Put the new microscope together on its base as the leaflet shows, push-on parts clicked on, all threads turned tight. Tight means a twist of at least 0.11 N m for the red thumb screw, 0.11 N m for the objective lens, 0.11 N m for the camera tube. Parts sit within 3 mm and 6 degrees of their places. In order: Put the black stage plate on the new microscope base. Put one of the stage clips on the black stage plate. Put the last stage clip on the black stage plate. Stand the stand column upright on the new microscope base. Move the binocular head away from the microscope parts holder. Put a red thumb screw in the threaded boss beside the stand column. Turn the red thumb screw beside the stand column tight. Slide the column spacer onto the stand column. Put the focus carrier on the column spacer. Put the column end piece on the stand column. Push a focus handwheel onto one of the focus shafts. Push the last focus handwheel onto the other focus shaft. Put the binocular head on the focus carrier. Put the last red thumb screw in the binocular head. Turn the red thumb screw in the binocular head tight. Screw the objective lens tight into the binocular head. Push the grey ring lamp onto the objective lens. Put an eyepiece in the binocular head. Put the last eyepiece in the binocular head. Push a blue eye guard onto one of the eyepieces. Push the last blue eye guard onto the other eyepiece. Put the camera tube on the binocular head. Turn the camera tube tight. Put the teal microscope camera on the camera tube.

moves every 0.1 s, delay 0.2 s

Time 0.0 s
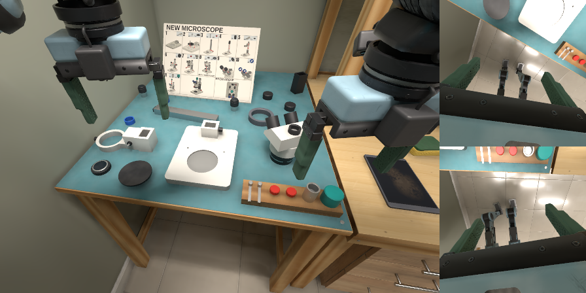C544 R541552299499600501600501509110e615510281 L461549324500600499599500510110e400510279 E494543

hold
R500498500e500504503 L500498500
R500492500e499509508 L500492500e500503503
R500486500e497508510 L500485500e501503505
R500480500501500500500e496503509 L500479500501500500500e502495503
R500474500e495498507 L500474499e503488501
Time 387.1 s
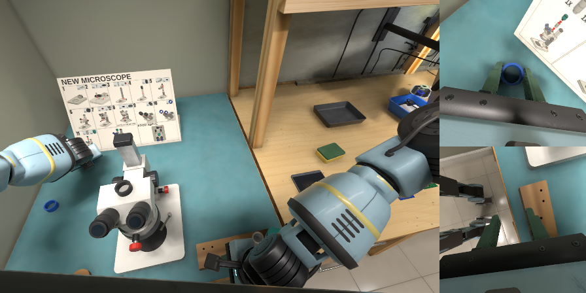C547 R500639281459591511486482597046e581550304 L366657381458579545574500567037e387567294 E503547

L527479521501499497500
L534479525501500496500
L537477527501500495500
L539476526501500495500
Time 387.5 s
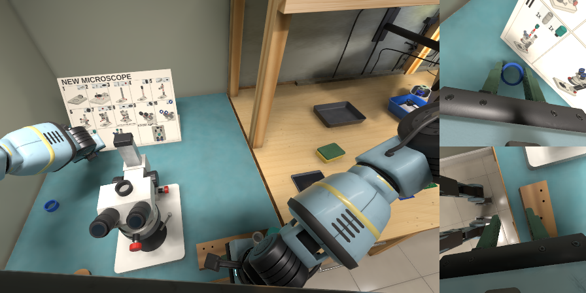C547 R500639281459591511486482597046e581550304 L375648387460580546573497568037e391562298 E503547

L540475524501500495500
L540473522501501495500e521488514
L540474520501501495500
L540473519501501495500
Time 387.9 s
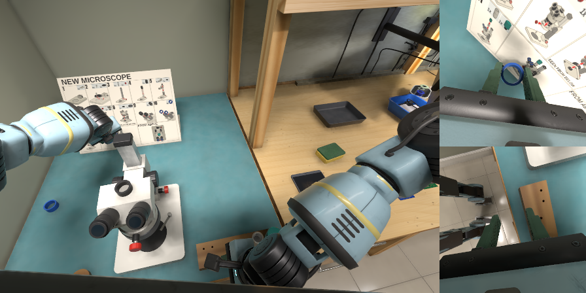C547 R500639281459591511486482597046e581550304 L392638398467582547573490568037e400559304 E503547

L541474518500502494500
L541471516501502494500
L541472514501502495500
L542471513501503495500
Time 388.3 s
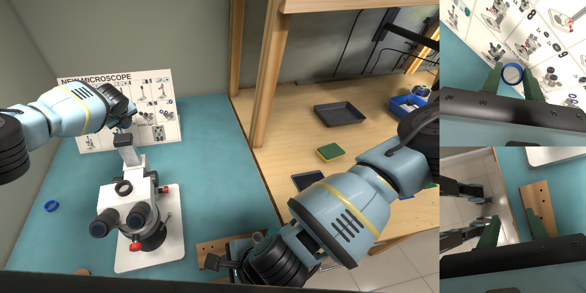C547 R500640281459591511486482597046e581550304 L410626407475584548573483566037e409555309 E503547

L542472511500503495500
L540472509500503495500e521486507
L537474507501503495500e518486506
L529479505501502496500e515490503
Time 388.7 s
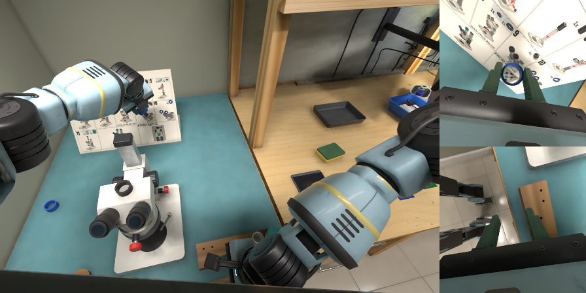C547 R500640281459591511486482597046e581550304 L428613412484585550574477563037e419550312 E503547

L519486503500501497500e512494502
L509494502500501499500e506498502
L503499501
hold
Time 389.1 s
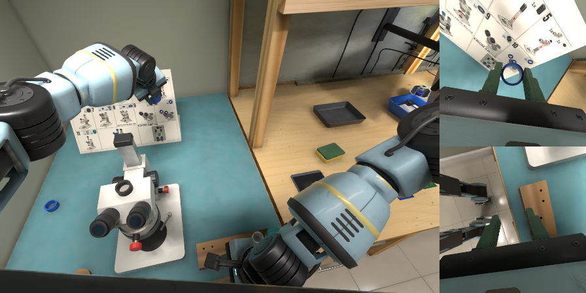C547 R500640281459591511486482597046e581550304 L439606414489586551574473561037e424547313 E503547

hold
B499500501
B492503510
B479508526
